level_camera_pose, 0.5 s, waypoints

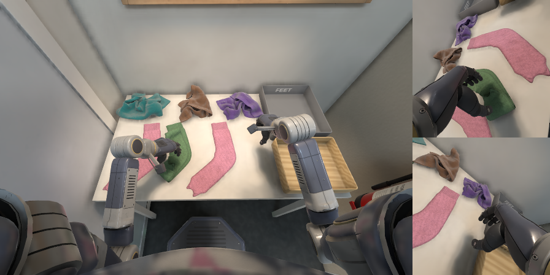R 218 565 364, 0 100 0, -1 0 100, 50, tips 15 14 125, 21 79 126, 4 79 125, -13 80 122, -27 82 110. L -152 636 288, -7 99 -7, -66 -10 -74, 71, tips 15 -4 124, 21 -89 125, 4 -90 125, -13 -90 122, -27 -91 109. Base. Head 0 58. Camera 1509, 0 85 53, 100 0 0
R554641341500600500499500600050t500500500i500500500m500500500r500500500l500500500 L462659322493599493434490426071t500500500i500500500m500500500r500500500l500500500 B500500500 E500500

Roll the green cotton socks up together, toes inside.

R554641341500600501498499600050 L458662317510599510434514426071t500498500i500501500m500501500r500501500
